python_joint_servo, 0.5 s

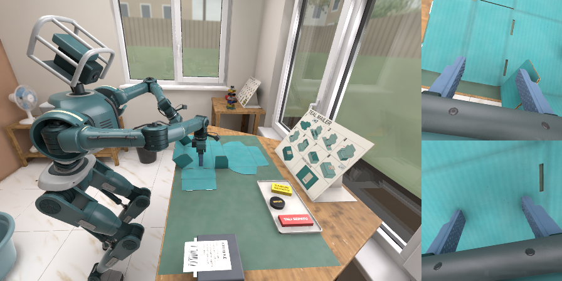R joints 92 8 -99 66 -85 82 -120, 535 -15 795, 0 0 -100, -4 -100 0, 79. L joints 106 54 -110 128 -121 69 -101, 465 189 856, 57 -3 -82, -5 -100 0, 71. Torso joints 260. Base. Camera 460 -865 1329, 13 89 -44, 99 -13 3
right.servo_j([1.597, 0.148, -1.733, 1.160, -1.483, 1.438, -2.100])
right.gripper.move(0.079)
left.servo_j([1.854, 0.946, -1.921, 2.240, -2.113, 1.206, -1.760])
left.gripper.move(0.071)
torso.move(0.260)
base.move(0.000, 0.000, 0.000)

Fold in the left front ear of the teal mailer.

right.servo_j([1.577, 0.134, -1.747, 1.138, -1.491, 1.428, -2.108])
right.gripper.move(0.080)
left.servo_j([1.829, 0.777, -1.922, 1.686, -1.561, 1.192, -2.328])
left.gripper.move(0.070)
torso.move(0.258)
